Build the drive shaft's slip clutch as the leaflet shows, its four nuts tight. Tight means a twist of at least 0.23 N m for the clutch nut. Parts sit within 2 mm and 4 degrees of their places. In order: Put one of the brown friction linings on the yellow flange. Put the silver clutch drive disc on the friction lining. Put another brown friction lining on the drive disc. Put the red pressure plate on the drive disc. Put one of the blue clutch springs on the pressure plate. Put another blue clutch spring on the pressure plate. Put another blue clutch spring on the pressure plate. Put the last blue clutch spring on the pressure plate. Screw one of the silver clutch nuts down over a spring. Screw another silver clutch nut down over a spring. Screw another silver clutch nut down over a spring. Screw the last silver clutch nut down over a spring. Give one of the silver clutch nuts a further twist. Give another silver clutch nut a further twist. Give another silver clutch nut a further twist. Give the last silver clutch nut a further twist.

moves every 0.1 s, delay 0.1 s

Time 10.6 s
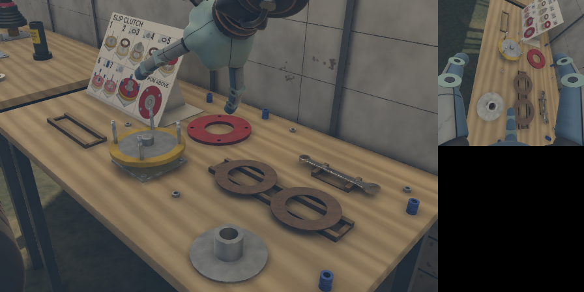C529 R492547399465562570590503543142t500418647i571541647m429541647e453459319

hold
Rt500498499i502501499m498501499
Rt500490495i509505495m491505495
Rt500481488i517510489m483510489
Rt500476483i521512484m479512484
Rt500483485i517510486m483510486
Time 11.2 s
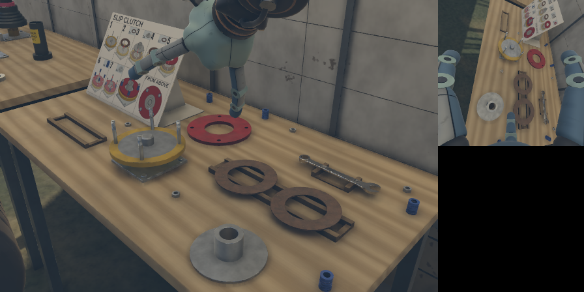C529 R492547399465562570590503543142t500404639i582547640m418547640e453459319

Rt500491491
hold
Rt500499499
Rt500501501i499500500m501500500
R503497503500498498500t500512510i489493508m511493508
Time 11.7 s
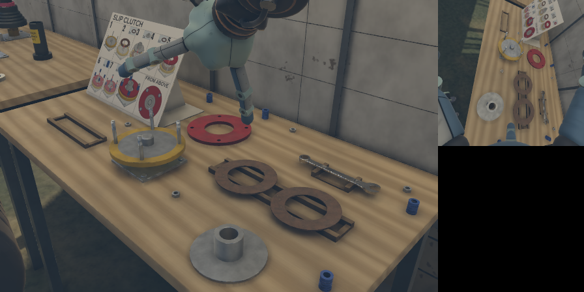C529 R492547399465562570590503543142t500392627i595555629m405555629e453459319

R507494509501495494500i489493508m511493508
R512493514501492490500t500513510i489494508m511494508
R517493517501490486500t500511508i491495507m509495507
R520497519500488484500t500504503i495498504m505498504
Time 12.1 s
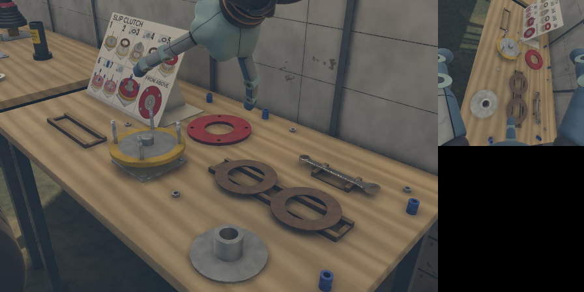C529 R495545403465564568587495549142t500404637i585549637m415549637e455459320

R523501521499486484500t500504502i496498503m504498503
R526506522497485483500t500501500i496498502m504498502
R530510522496484481500t500511504i484491507m516491507
R531515522495483481500t500502501i494496503m506496503
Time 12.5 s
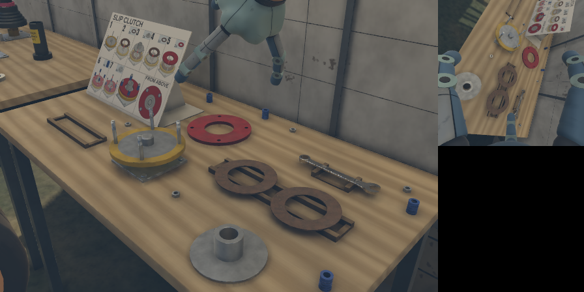C529 R506545411469574559571477566142t500410642i579546641m421546641e463462327

R531520520494483482500t500512505i482489507m518489507
R531524519493483483500t500496499i507504498m493504498
R529525516493485485500
R526527513493486486500
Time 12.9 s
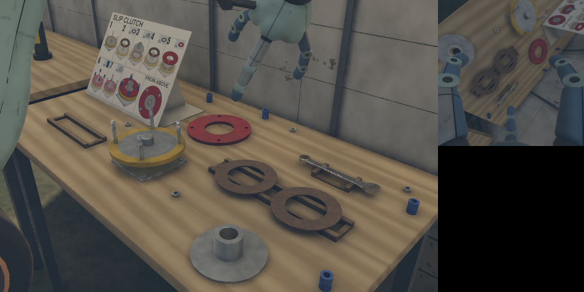C529 R520554419476587544543469585140t500419646i566538647m434538647e474468338

R524529511493486487500t500497499
R522531509493487489500
R520533507493488490500
R517534505493489491500i500500499m500500499
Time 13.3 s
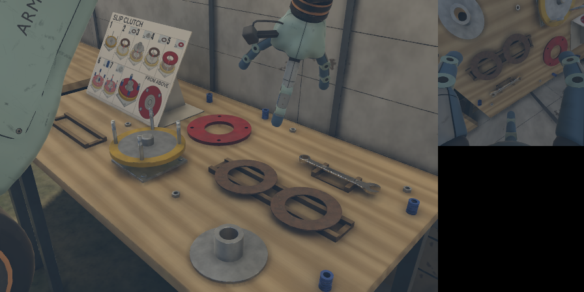C529 R531567423485595529518474595142t500411643i577544643m423544643e482477349

R516535504493490492500
R515537502494490493500
R513540500494490494500
R511541499494490494500
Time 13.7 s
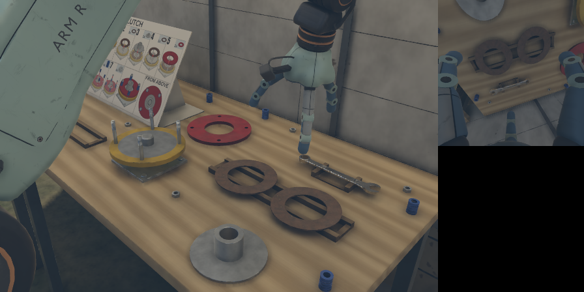C529 R539582424492598517500483599142t500411643i576544643m424544643e488485357

R510542498493491495500
R509541496494492496500
R507539494494493497500
R505532494495494497500
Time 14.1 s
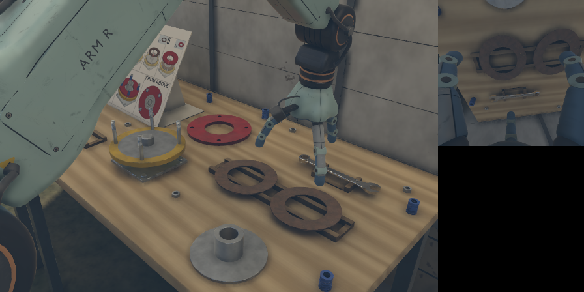C529 R544601423497600506485494599142t500411643i576544643m423544643e494495364

R504525495497495498500
R502515497498497499500
hold
R500501500
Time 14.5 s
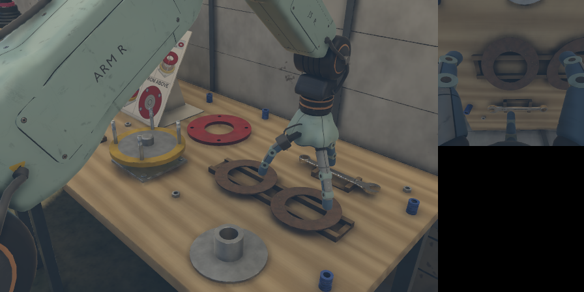C529 R546612420499600500477500597142t500411643i577544643m423544643e496502368

hold
Rt500502501i501500500m499500500
R500505500t500504502i498499501m502499501
R501513500t500508503i493496504m507496504
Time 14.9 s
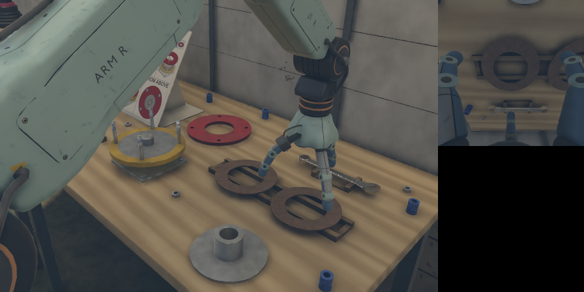C529 R546612420500600500477500597142t500412643i577544642m423544642e496502368

R502520501t500502501i497498502m503498502
R502525501500500499500t500505502i492496503m508496503
R502526501t500496499i503502499m497502499
R501525501t500496498
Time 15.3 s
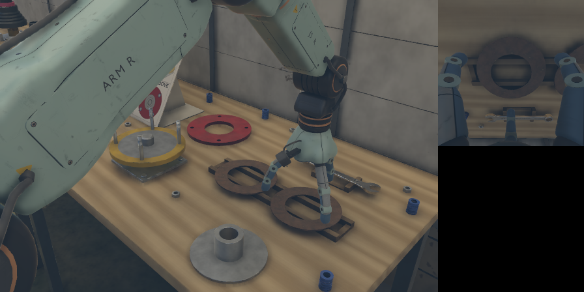C529 R546622421500600500477500597142t500418646i571541646m429541646e498506370

R501520501
R501515501
R500509500
hold
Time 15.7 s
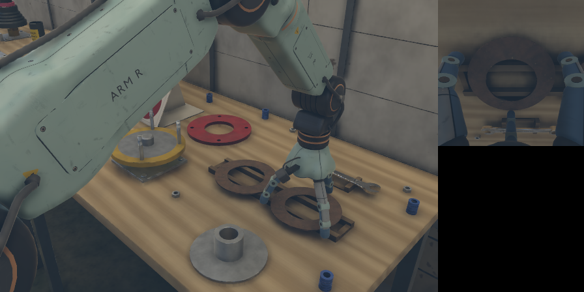C529 R547630421500600500477500597142t500413644i575544644m425544644e500512372

hold
Rt500502501i498498501m502498501
Rt500514503i488493502m512493502
Rt500513503
Ri493496501m497502499
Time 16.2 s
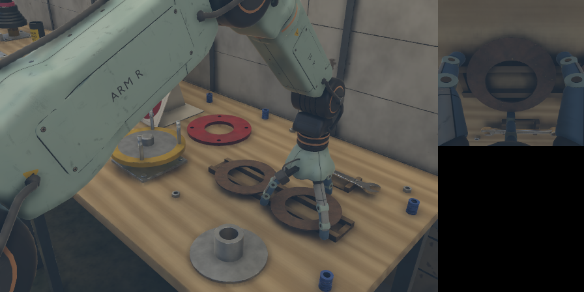C529 R547630421500600500477500597142t500417645i572541645m428541645e500513372

Rt500496500i493496503m507496503
Rt500500502i487492506m517490506
Rt500506503i482489506m525486507
Rt500511504i482492505m521490506
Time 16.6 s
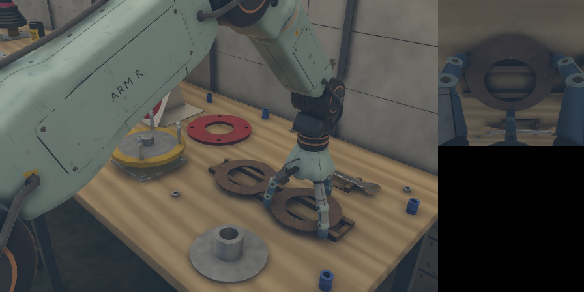C529 R547630421501600500477500597142t500418646i568538646m430539646e500513372

Rm518491505
Rt500512504i483494504
Ri483493504m518490504
hold
R500496500
R500488500
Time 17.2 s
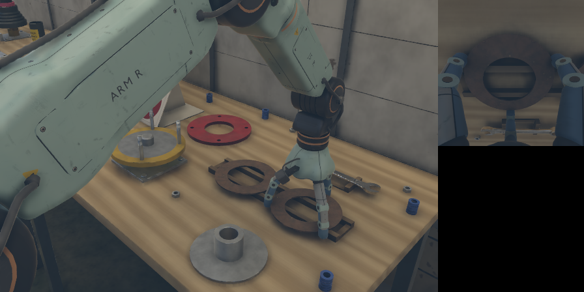C529 R547630421501600500477500597142t500418646i567537647m432538647e500513372

R494479504
R486473509i484492504m517489504
R476469515
R467469519
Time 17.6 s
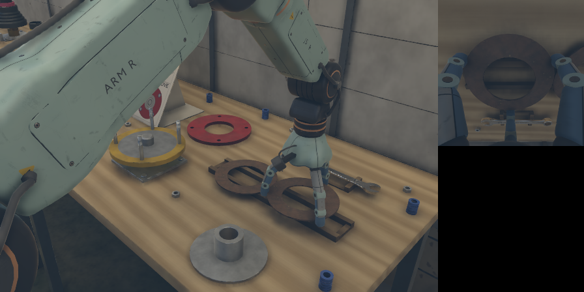C529 R544622423501600500477500597142t500418646i567537647m432538647e497507371

R461470522
R460474523
R459476525
R457479526
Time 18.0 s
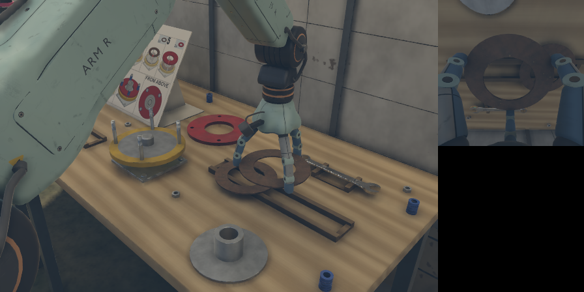C529 R528609433501600500478500597142t500418646i567537647m431538647e487499373

R455482526
R455484526
R455486526
R455489527t499512503i485491503m517488504
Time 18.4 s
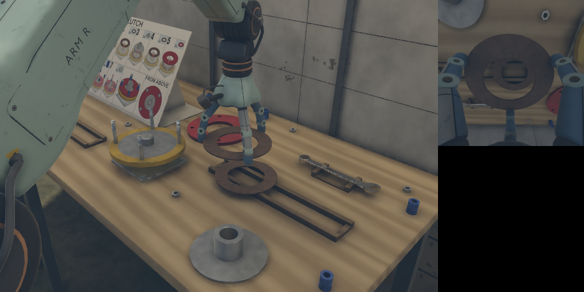C529 R509601445501600500478501597142t500418646i567537647m431538647e477496376

R454491527
R454492527
R454493527
R454495527
